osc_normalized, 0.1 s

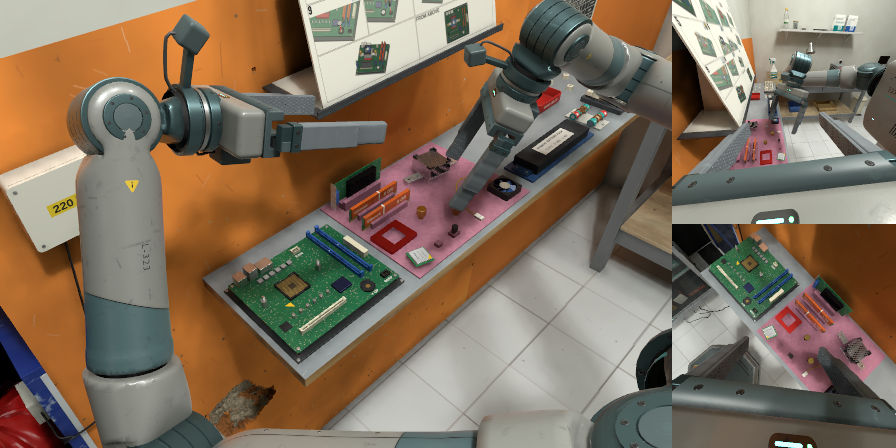R 510 -128 1011, 29 25 -93, 64 -77 0, 128. L 540 106 1203, -14 -94 -32, -98 9 17, 128. Base. Camera 122 486 1533, 56 -50 -66, -68 -73 -2

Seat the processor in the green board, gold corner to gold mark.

[0.001, 0.002, -0.006, 0.000, 0.000, 0.000, -1.00, -0.001, 0.005, -0.003, -0.001, 0.000, 0.007, -1.00, 0.000, 0.000, 0.000]
